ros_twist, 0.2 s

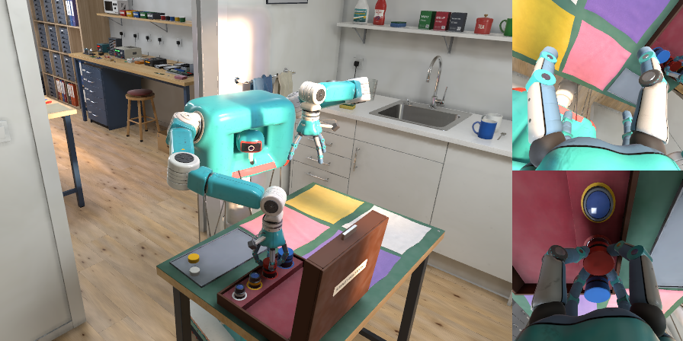R 557 -254 75, -1 0 -100, -84 54 0, 36, tips 0 -24 122, 26 0 122, 0 26 122, -23 0 122. L 390 26 319, 0 0 -100, 100 -9 0, 126, tips 0 73 123, 73 0 123, 0 -73 123, -73 0 123. Base. Camera 1367 -912 847, -74 54 -41, 58 81 2

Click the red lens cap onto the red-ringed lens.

right_twist: {linear: {x: 0.002, y: 0.001, z: -0.009}, angular: {x: 0.00, y: 0.00, z: 0.00}}
right_gripper: {position: 0.021}
right_thumb: {thumb_x: 0.000, thumb_y: 0.000, thumb_z: 0.000}
right_index: {index_x: 0.000, index_y: 0.000, index_z: -0.005}
right_middle: {middle_x: 0.000, middle_y: 0.000, middle_z: 0.000}
right_ring: {ring_x: 0.000, ring_y: 0.000, ring_z: -0.005}
left_twist: {linear: {x: 0.000, y: 0.000, z: 0.000}, angular: {x: 0.00, y: 0.00, z: 0.00}}
left_gripper: {position: 0.126}
left_thumb: {thumb_x: 0.000, thumb_y: 0.000, thumb_z: 0.000}
left_index: {index_x: 0.000, index_y: 0.000, index_z: 0.000}
left_middle: {middle_x: 0.000, middle_y: 0.000, middle_z: 0.000}
left_ring: {ring_x: 0.000, ring_y: 0.000, ring_z: 0.000}
cmd_vel: {linear: {x: 0.000, y: 0.000}, angular: {z: 0.00}}
